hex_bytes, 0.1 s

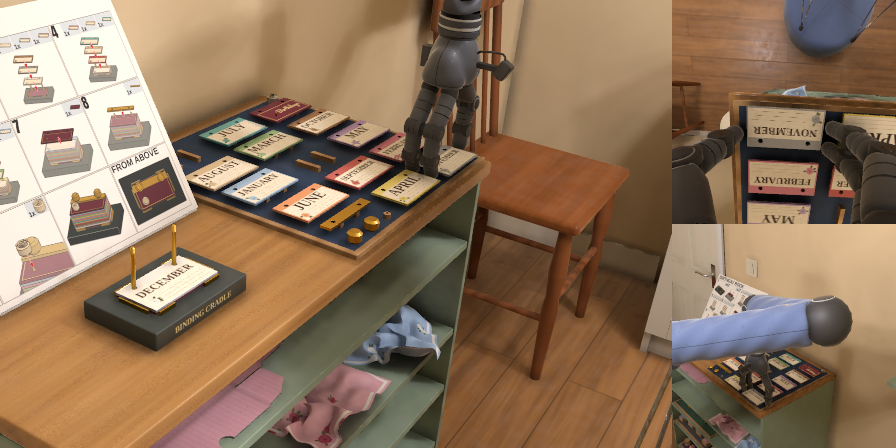R 196 516 1243, 0 100 0, -53 -1 -85, 105, tips 0 -65 176, 15 63 178, -15 62 178. Camera 1346, 3 46 89, 100 -7 0

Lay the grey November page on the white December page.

8008008008008008005198008188008007E28008007E47FE
